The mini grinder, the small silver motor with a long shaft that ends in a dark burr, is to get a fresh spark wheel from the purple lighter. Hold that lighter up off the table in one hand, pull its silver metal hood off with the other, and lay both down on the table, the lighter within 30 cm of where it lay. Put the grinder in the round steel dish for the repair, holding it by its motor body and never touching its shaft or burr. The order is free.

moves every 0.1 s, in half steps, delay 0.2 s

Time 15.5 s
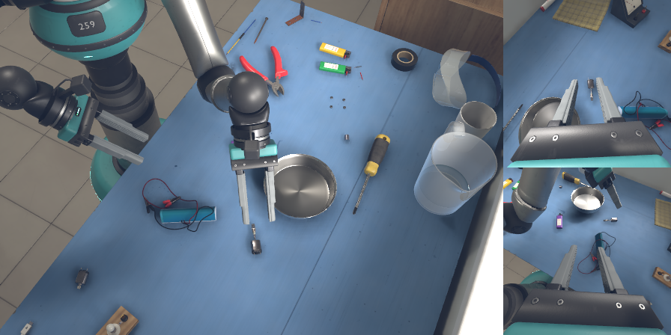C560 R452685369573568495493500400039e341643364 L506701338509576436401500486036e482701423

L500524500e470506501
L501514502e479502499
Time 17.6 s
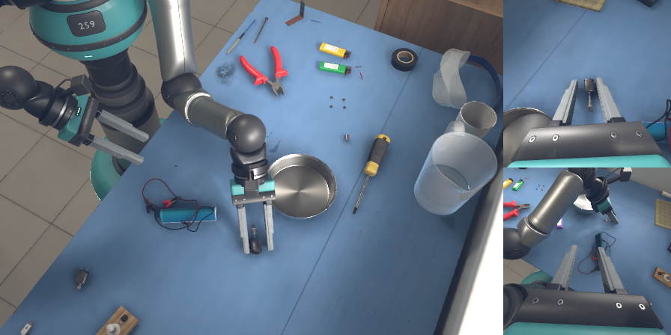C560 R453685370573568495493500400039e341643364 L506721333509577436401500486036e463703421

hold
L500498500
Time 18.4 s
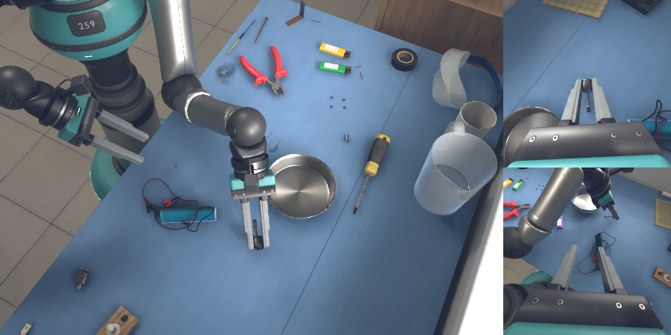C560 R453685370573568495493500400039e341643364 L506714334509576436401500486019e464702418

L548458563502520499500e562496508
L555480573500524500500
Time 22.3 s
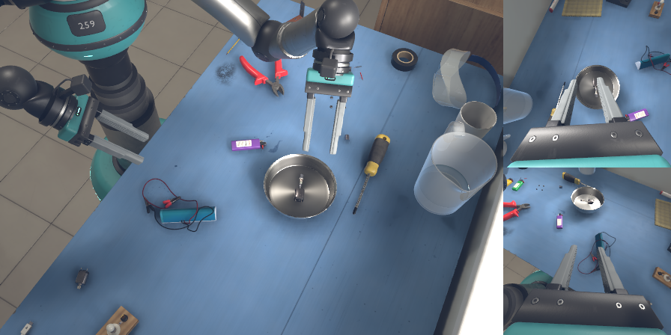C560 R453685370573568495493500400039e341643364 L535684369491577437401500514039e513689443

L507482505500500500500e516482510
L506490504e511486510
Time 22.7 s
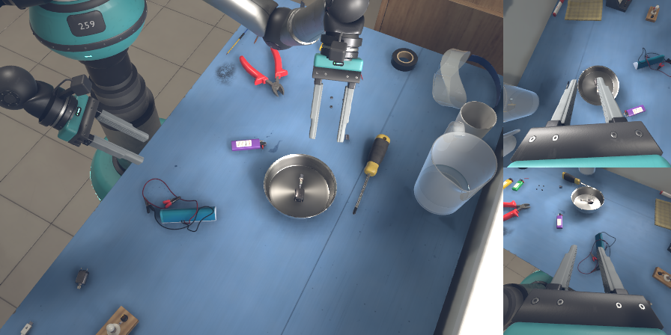C560 R453685370573568495493500400039e341644364 L538678371490577436401500515039e519683447

hold
hold
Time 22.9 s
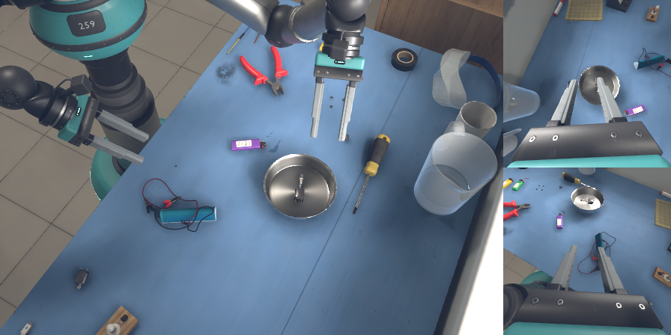C560 R453685370573568495493500400039e341643364 L538678371491577436401500515039e520682448

hold
hold
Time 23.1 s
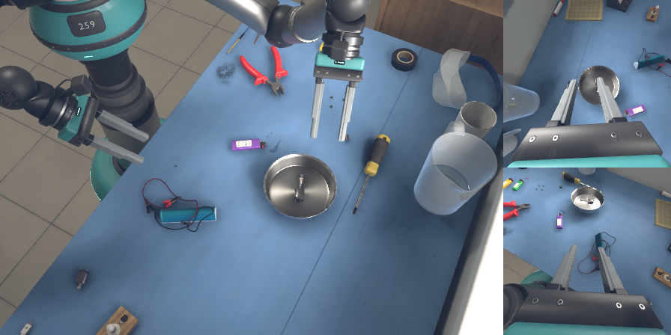C560 R453685370573568495493500400039e341644364 L538678371491577436401500515039e520682448

hold
hold
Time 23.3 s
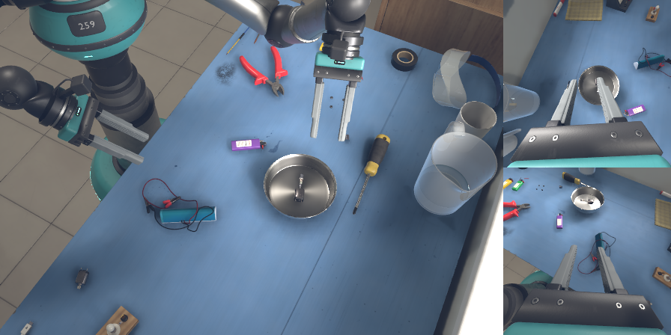C560 R453685370573568495493500400039e341644364 L538678371491577436401500515039e520682448

hold
hold
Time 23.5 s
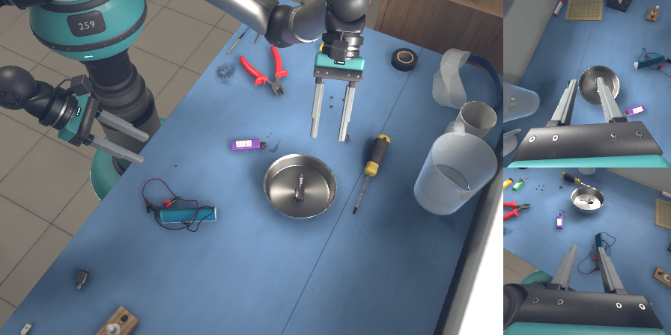C560 R453685370573568495493500400039e341644364 L538678371491577436401500515039e520682448

hold
hold
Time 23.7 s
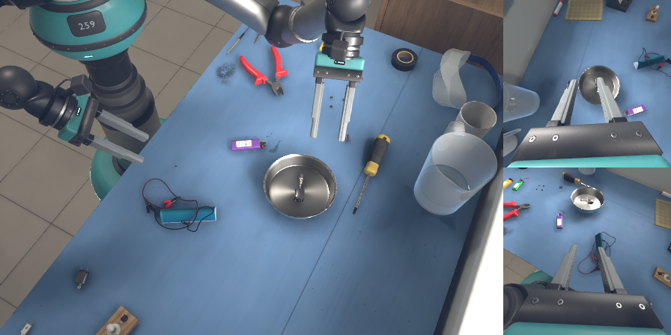C560 R453685370573568495493500400039e341644364 L538678371491577436401500515039e520682448

done
